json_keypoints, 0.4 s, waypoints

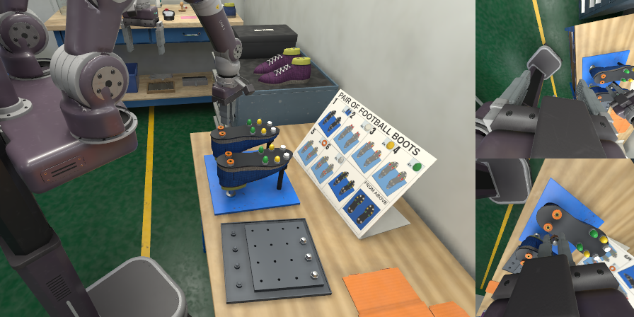R 459 -147 219, 0 0 -100, 99 17 0, 16. L 371 138 391, 0 0 -100, 57 -82 0, 94. Base. Camera -140 -749 724, 58 53 -62, 69 -72 3
{"right": {"points": [458.4, -146.1, 338.5, 441.2, -149.6, 218.5, 476.4, -143.6, 218.6]}, "left": {"points": [370.6, 138.2, 510.5, 403.1, 91.5, 390.5, 338.0, 185.1, 390.6]}, "base": [0.0, 0.0, 0.000]}

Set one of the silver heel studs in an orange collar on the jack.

{"right": {"points": [463.4, -109.3, 325.2, 454.2, -111.1, 205.2, 473.4, -105.3, 205.3]}, "left": {"points": [370.3, 139.1, 510.5, 403.0, 92.3, 390.5, 337.8, 185.8, 390.4]}, "base": [0.1, 0.0, 0.000]}
